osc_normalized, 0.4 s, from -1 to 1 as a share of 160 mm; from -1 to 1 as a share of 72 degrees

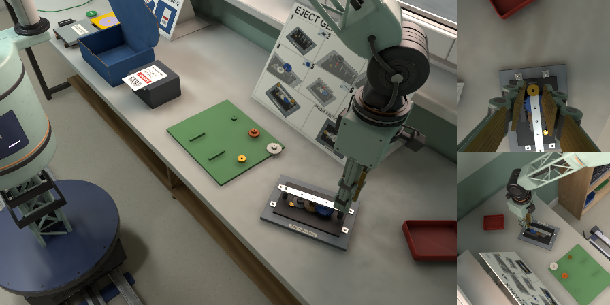R 825 515 97, 0 0 -100, 20 -98 0, 29. Camera 1051 0 757, -53 44 -72, 64 77 0

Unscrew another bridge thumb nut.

[-0.007, 0.002, -0.063, -0.001, 0.001, -0.133, 0.67]
